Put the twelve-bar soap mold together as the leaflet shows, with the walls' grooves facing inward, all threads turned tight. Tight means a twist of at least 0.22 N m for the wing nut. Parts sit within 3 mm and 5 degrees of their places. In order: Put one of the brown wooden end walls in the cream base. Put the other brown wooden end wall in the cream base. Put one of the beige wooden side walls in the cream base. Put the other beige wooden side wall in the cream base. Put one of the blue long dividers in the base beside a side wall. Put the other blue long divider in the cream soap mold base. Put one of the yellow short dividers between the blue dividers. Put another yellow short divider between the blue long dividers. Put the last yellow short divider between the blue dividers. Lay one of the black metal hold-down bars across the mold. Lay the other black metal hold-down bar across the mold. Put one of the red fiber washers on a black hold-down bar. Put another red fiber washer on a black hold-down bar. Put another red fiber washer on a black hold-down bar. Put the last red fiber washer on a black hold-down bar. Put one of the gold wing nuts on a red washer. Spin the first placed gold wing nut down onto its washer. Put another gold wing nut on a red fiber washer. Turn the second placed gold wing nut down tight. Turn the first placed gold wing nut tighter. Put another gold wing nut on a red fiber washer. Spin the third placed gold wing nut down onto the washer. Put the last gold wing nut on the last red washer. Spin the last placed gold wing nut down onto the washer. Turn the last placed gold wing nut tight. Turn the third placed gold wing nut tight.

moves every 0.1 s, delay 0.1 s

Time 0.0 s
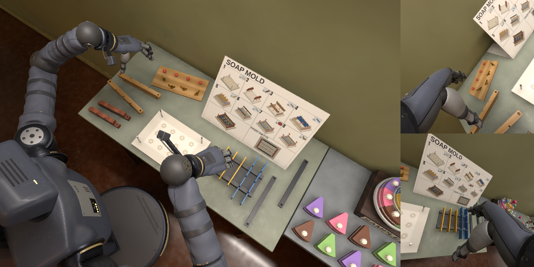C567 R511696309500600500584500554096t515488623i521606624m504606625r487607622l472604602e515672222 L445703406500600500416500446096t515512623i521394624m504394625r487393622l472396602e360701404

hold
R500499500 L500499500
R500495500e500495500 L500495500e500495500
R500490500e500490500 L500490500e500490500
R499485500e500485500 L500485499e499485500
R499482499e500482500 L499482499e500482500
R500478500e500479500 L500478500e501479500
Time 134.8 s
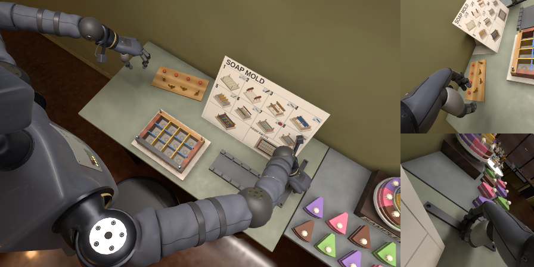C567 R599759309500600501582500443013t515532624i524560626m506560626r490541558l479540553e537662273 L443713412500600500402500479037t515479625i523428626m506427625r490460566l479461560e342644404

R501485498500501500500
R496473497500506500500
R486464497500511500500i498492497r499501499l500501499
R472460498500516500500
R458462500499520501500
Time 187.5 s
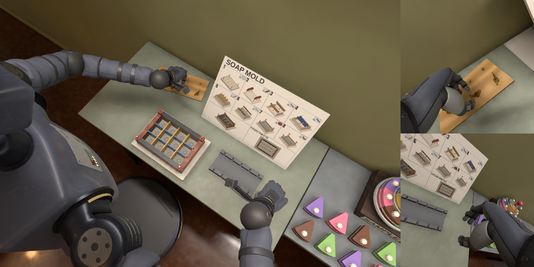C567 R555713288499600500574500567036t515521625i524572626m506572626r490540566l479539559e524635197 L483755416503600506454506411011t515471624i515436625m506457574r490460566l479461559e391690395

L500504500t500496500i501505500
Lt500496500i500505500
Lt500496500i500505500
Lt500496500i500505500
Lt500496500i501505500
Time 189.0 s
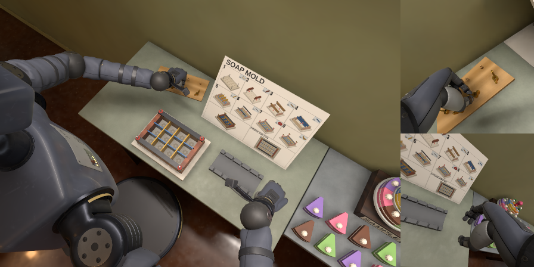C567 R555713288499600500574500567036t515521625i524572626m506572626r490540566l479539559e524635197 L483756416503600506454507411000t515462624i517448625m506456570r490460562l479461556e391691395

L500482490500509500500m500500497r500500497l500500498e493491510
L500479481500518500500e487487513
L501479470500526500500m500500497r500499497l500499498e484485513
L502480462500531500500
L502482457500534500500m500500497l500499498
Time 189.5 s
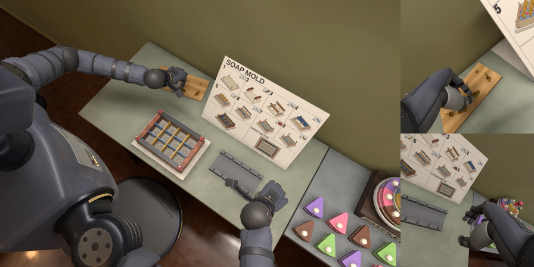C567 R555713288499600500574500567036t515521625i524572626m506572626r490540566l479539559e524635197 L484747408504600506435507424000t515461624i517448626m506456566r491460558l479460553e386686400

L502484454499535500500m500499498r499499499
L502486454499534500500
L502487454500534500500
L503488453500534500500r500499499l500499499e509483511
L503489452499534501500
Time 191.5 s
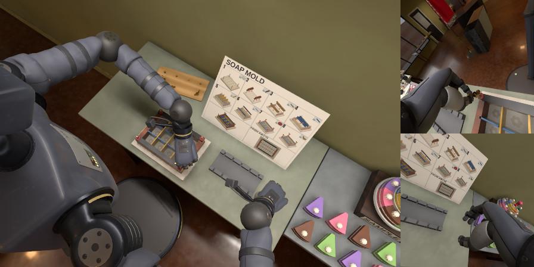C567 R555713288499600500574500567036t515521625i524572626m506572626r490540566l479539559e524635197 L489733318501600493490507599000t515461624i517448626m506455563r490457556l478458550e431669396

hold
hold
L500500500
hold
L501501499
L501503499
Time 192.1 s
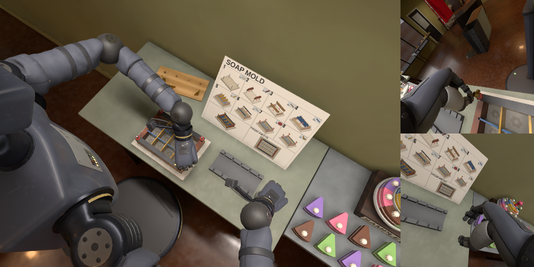C567 R555713288499600500574500567036t515521625i524572626m506572626r490540566l479539559e524635197 L489735318501600493490507599000t516461624i517448626m506455563r490457556l478458550e431670395

L501503499
L500503499
L500503499
L499504500
hold
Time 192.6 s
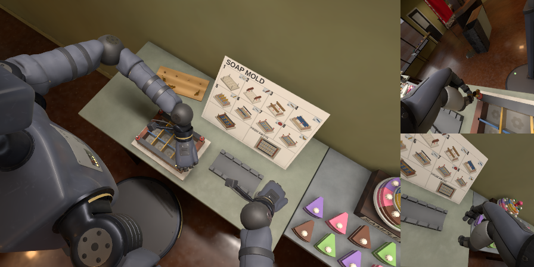C567 R555713288499600500574500567036t515521625i524572626m506572626r490540566l479539559e524635197 L490736318501600493490507599000t516461624i517448626m506455563r490457556l478458550e431670394

L500501500
hold
hold
L500501500e502497501
L500502500
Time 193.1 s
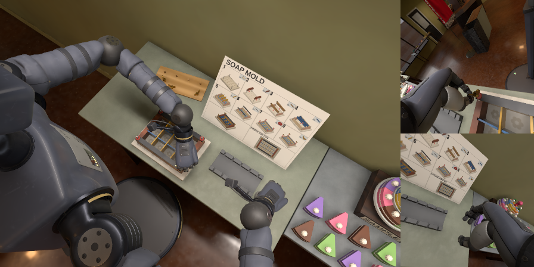C567 R555713288499600500574500567036t515521625i524572626m506572626r490540566l479539559e524635197 L490737318501600493490507599000t516461624i517448626m506455563r490457556l478458550e431671394

L500503500
L500504500
L500504500
L500503500
hold
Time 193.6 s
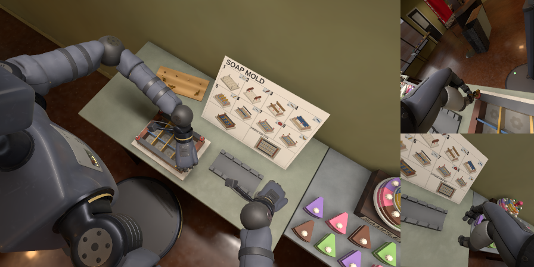C567 R555713288499600500574500567036t515521625i524572626m506572626r490540566l479539559e524635197 L489739318501600493490507599000t516462624i517448626m506455563r490457556l478458550e432671394

hold
Lt501495498i501505498
Lt500499500i500499500
L500501502497500500500t500501500i500498500
L499502504494500499500t500503500i499497500
L497503505492500499500t500504500i499496500
L497504506491500499500t500508500i499491500m500500502r500501502l500501501
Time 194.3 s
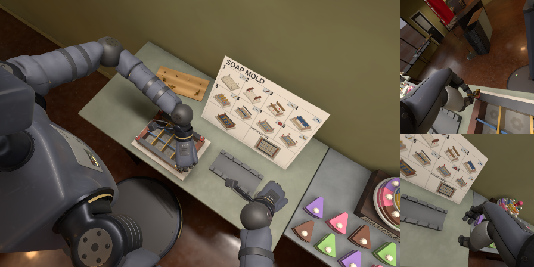C567 R555713288499600500574500567036t515521625i524572626m506572626r490540566l479539559e524635197 L489739318501599489490511599000t516463624i517445626m506455563r490457556l478458550e430673395

L497504506491500500500t500515500i499481499m500501505r500503504l501502505
L497503506491500500500t500512500i499480498m500501504r500501505l500502504
L494502502494500499500t499508500i499489499m500501507r500501503l501502506
L490501500496500500500i499499500m500500506r500499504
L488500500i500503501m500500506l501501504
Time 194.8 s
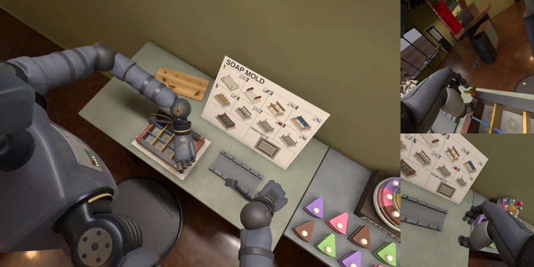C567 R555713288499600500574500567036t515521625i524572626m506572626r490540566l479539559e524635197 L488741320503597474490526596023t516478624i515425624m506456568r490459560l478460555e422679395

L489500502r500500503l500500502
L493500502l500500502
Lr500500502
Lr500501501
Lr500501501
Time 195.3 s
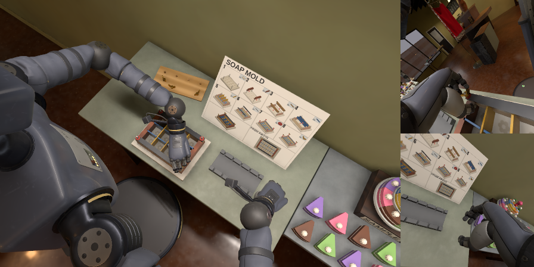C567 R555713288499600500574500567036t515521625i524572626m506572626r490540566l479539559e524635197 L483741320502596472490528596022t515479624i515427625m506457574r490459564l479461559e419680396

L499500500r500501501
L496500503
L493500506
L494500512
L498500517
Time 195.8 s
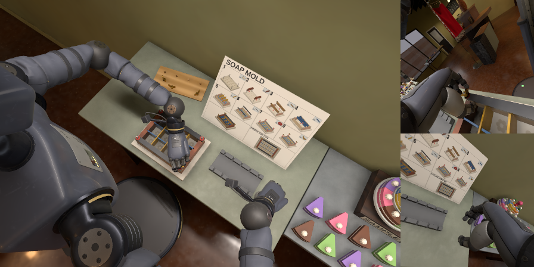C567 R555713288499600500574500567036t515521625i524572626m506572626r490540566l479539559e524635197 L482741321502596472490528596022t515479624i515427625m506457574r490460566l479461560e417680397

L505500517e499495504
L512500514i500504500
L517500508i500505500
L519500502i499506499
L519500494
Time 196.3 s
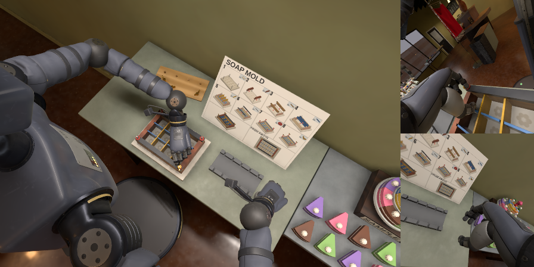C567 R555713288499600500574500567036t515521625i524572626m506572626r490540566l479539559e524635197 L484741328502596472491528596023t515479624i516426626m506456574r490460566l479461560e417678398

L516500487
L507499482
L498499480i498496501
L489500484i499495501
L483500489i499494501e492499505
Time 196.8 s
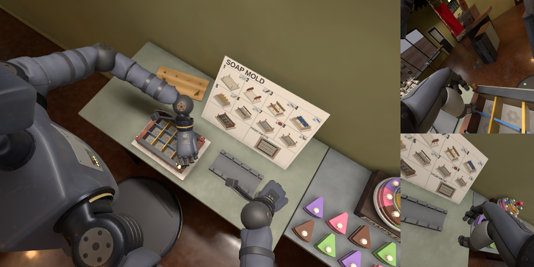C567 R556713288499600500574501567036t515521625i524572626m506572626r490540566l479539559e524635197 L489741322502596472490528596020t515479624i515432625m506457574r490460566l479461560e422680394

L481500497i499495501e488497508
L482500504i500496501e486497509
L486501512e486498509
L492501516
L501500517i501503499
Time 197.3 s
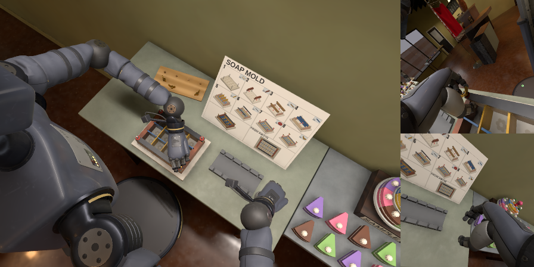C567 R555713287499600500574501567036t515521625i524572626m506572626r490540566l479539559e524635197 L482741322502596472490528596024t515478624i514424626m506456574r490460566l479461560e417679398

L509500516i501505499
L516500511i501507499
L519499505i501508499
L522500498i499508499
L520500490
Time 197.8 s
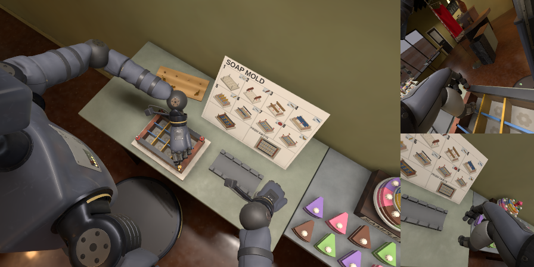C567 R555713288500600500574500567036t515521625i524572626m506572626r490540566l479539559e524635197 L486741328502596472491528596022t515479624i517427625m506456574r490460566l479461560e420679396

L512500484i498500500
L502500481i498497500e507499496
L492500482i498495500
L486499486i498494501
L482500493i499493501
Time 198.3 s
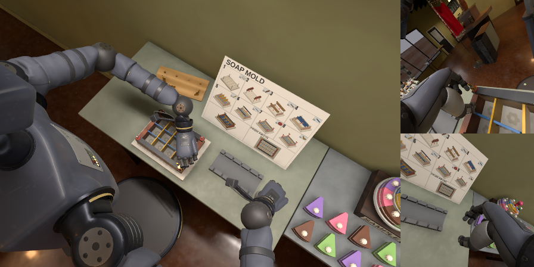C567 R556713288499600500574501567036t515521625i524572626m506572626r490540566l479539559e524635197 L489741322502596472490528596019t515478624i515433624m506456574r490460566l479461560e423679395

L481500501i499494501
L484500509
L490500515
L498500517i501502500
L506500517i501504500
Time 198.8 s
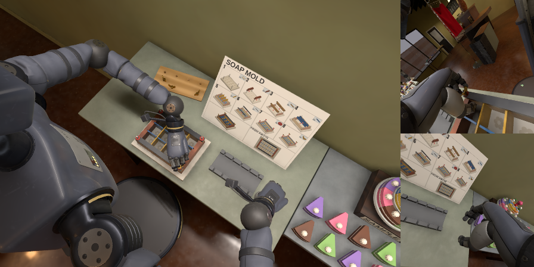C567 R555713287499600500574500567036t515521625i524572626m506572626r490540566l479539559e524635197 L481741323502596472490528596024t515478624i513422626m506456574r490460566l479461560e416679398

L513500513i502507499
L518500507i501508499
L521500500i499509499e516498494
L523500494i498508499e517498493
L517500487i498504500
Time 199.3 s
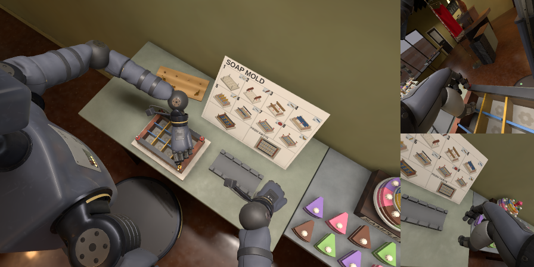C567 R555713288500600500574500567036t515521625i524572626m506572626r490540566l479539559e524635197 L486741328502596472491528596022t515479624i517428625m506456574r490460566l479461560e419679397

L507500481i498499500
L496500481i498496501
L487500484i498494501
L482499491i499493501
L482500498i499493500
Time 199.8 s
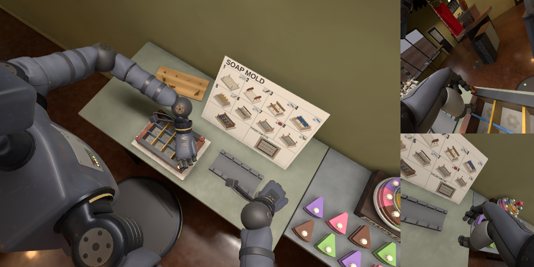C567 R556713288499600500574500567036t515521625i524572626m506572626r490540566l479539559e524635197 L488741321502596472490528596019t515478624i515433625m506456574r490460566l479461560e422680395

L485500506i500495500
L488500511
L495499504
L500498495i501503500e504497500
L502498494i501504500
